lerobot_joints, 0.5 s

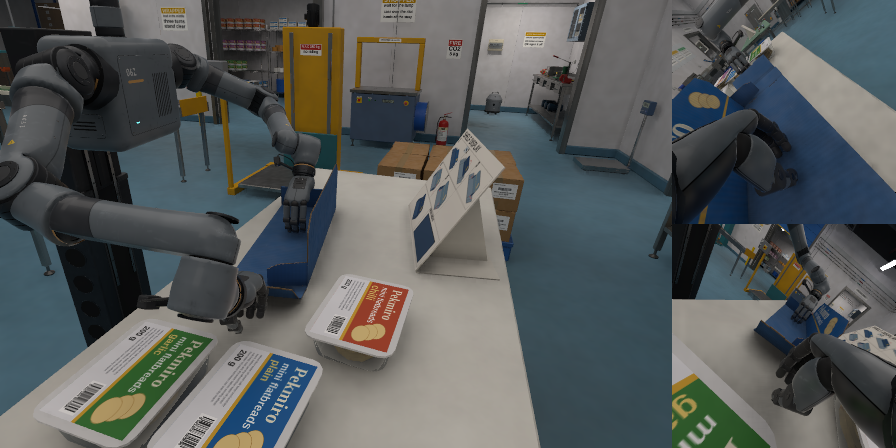R joints 18 55 -7 69 106 -97 -95, 486 -415 34, -1 24 -97, 0 97 24, 16, tips 17 31 124, 25 63 124, 6 63 125, -14 63 121. L joints 49 51 -68 109 82 -48 -32, 480 26 19, 1 0 -100, 0 100 0, 26, tips 17 -25 123, 25 -67 124, 6 -68 124, -14 -68 121. Torso joints 714. Base. Camera 716 -943 476, -11 90 -42, 99 13 3
{"right_j1.pos": 18.4, "right_j2.pos": 55.4, "right_j3.pos": -7.0, "right_j4.pos": 68.9, "right_j5.pos": 106.3, "right_j6.pos": -96.8, "right_j7.pos": -94.9, "right_grip.pos": 17, "right_thumb_x.pos": 16.7, "right_thumb_y.pos": 30.7, "right_thumb_z.pos": 123.6, "right_index_x.pos": 25.0, "right_index_y.pos": 63.3, "right_index_z.pos": 124.4, "right_middle_x.pos": 5.6, "right_middle_y.pos": 63.3, "right_middle_z.pos": 124.9, "right_ring_x.pos": -14.0, "right_ring_y.pos": 63.0, "right_ring_z.pos": 121.3, "left_j1.pos": 48.5, "left_j2.pos": 50.7, "left_j3.pos": -68.4, "left_j4.pos": 108.5, "left_j5.pos": 82.3, "left_j6.pos": -47.8, "left_j7.pos": -32.4, "left_grip.pos": 27, "left_thumb_x.pos": 16.7, "left_thumb_y.pos": -25.5, "left_thumb_z.pos": 123.1, "left_index_x.pos": 25.4, "left_index_y.pos": -67.3, "left_index_z.pos": 124.1, "left_middle_x.pos": 5.6, "left_middle_y.pos": -68.3, "left_middle_z.pos": 124.5, "left_ring_x.pos": -14.5, "left_ring_y.pos": -68.4, "left_ring_z.pos": 121.1, "t1.pos": 714.1, "forward.pos": 0.0, "left.pos": 0.0, "turn_left.pos": 0.0}

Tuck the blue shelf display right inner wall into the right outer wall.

{"right_j1.pos": 18.8, "right_j2.pos": 55.1, "right_j3.pos": -7.4, "right_j4.pos": 68.2, "right_j5.pos": 105.8, "right_j6.pos": -96.7, "right_j7.pos": -95.3, "right_grip.pos": 17, "right_thumb_x.pos": 16.8, "right_thumb_y.pos": 30.8, "right_thumb_z.pos": 123.6, "right_index_x.pos": 24.9, "right_index_y.pos": 63.7, "right_index_z.pos": 124.4, "right_middle_x.pos": 5.6, "right_middle_y.pos": 63.2, "right_middle_z.pos": 124.9, "right_ring_x.pos": -14.1, "right_ring_y.pos": 63.0, "right_ring_z.pos": 121.3, "left_j1.pos": 48.1, "left_j2.pos": 50.3, "left_j3.pos": -68.7, "left_j4.pos": 107.7, "left_j5.pos": 82.5, "left_j6.pos": -47.4, "left_j7.pos": -33.2, "left_grip.pos": 6, "left_thumb_x.pos": 17.8, "left_thumb_y.pos": -32.0, "left_thumb_z.pos": 122.4, "left_index_x.pos": 25.4, "left_index_y.pos": -64.3, "left_index_z.pos": 124.1, "left_middle_x.pos": 5.6, "left_middle_y.pos": -66.3, "left_middle_z.pos": 124.5, "left_ring_x.pos": -14.5, "left_ring_y.pos": -67.7, "left_ring_z.pos": 121.6, "t1.pos": 713.4, "forward.pos": 0.0, "left.pos": 0.0, "turn_left.pos": 0.0}
